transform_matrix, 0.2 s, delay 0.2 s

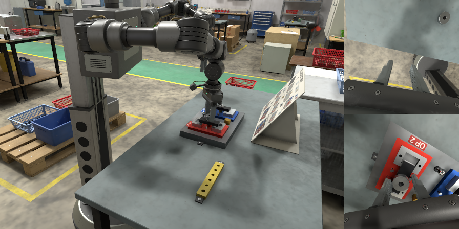R 523 -129 944, 0 -1 -100, -38 92 0, 46. L 459 431 1001, 0 0 -100, -31 -95 0, 40. Base. Camera 513 -1127 1422, -14 89 -44, 98 17 3
right matrix: -0.923 -0.384 -0.005 0.523 -0.384 0.923 -0.005 -0.129 0.006 -0.003 -1.000 0.944; gripper: 0.046
left matrix: 0.950 -0.311 0.001 0.459 -0.311 -0.950 -0.001 0.431 0.001 0.001 -1.000 1.001; gripper: 0.040
base: 0.000 0.000 0.000

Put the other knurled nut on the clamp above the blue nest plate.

right matrix: -0.925 -0.380 -0.002 0.524 -0.380 0.925 -0.004 -0.129 0.004 -0.003 -1.000 0.954
left matrix: 0.958 -0.286 0.001 0.462 -0.286 -0.958 -0.001 0.426 0.001 0.001 -1.000 0.999; gripper: 0.052
